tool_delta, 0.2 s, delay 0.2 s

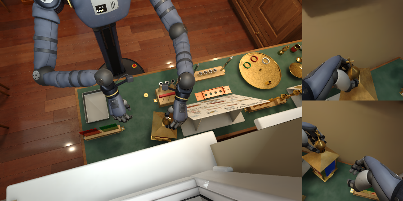R -71 810 238, 35 94 4, 10 0 -99, 20, tips 15 29 125, 21 64 125, 4 64 125, -12 65 122, -27 67 110. L 111 813 196, -40 90 -19, -23 10 97, 23, tips 15 -27 124, 21 -67 125, 4 -63 125, -12 -60 122, -27 -62 109. Camera 1074, 4 94 35, 100 -4 0

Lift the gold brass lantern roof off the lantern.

R500500500500500500499t500500500i500500501m500500500r500499500l500500500 L506499486500500500484t501488498i500506499m500505499r500501500l500501500
